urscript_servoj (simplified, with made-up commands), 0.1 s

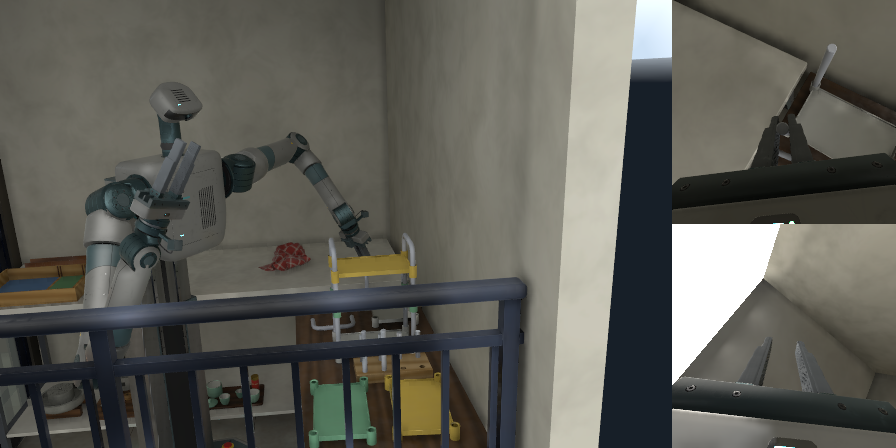R joints 21 28 13 138 -71 7 105, 476 -301 804, 36 34 87, -22 94 -27, 40. L joints 71 107 -118 113 -143 51 114, 240 762 165, 11 46 -88, 97 -23 0, 15. Torso joints 843. Base. Camera 1460 -1136 972, -56 78 -27, 82 57 -5
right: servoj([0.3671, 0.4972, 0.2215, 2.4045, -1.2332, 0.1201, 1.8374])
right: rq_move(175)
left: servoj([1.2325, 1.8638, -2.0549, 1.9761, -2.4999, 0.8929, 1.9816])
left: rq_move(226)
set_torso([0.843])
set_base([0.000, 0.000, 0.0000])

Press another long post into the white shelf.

right: servoj([0.3688, 0.4925, 0.2237, 2.4030, -1.2319, 0.1265, 1.8347])
left: servoj([1.2369, 1.8393, -2.0951, 1.9636, -2.5463, 0.8828, 2.0368])
left: rq_move(255)
set_base([0.000, 0.000, -0.0003])
